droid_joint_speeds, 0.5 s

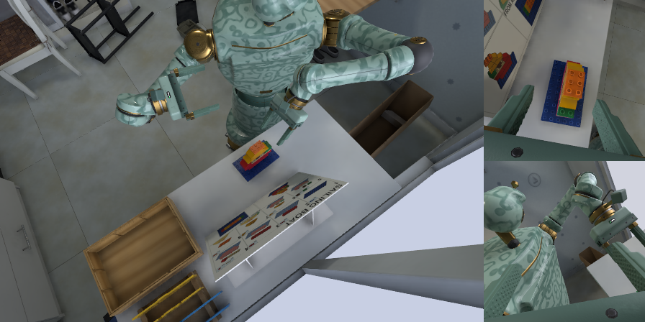R joints 76 52 -8 109 -61 101 -48, 428 -209 355, -26 96 -11, 94 22 -27, 110. L joints 136 28 -93 120 -109 66 22, 507 -35 185, 33 -52 -79, -85 -52 -1, 72. Torso joints 113. Base. Camera 898 -127 942, -38 -2 -93, 11 99 -7

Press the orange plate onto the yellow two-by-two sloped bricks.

[-0.01, 0.00, 0.00, 0.00, 0.00, 0.00, -0.01, 0.00, 0.06, 0.41, 0.02, 0.25, 0.15, 0.05, -0.20, 0.00, 0.003, 0.000, 0.000, 0.000]
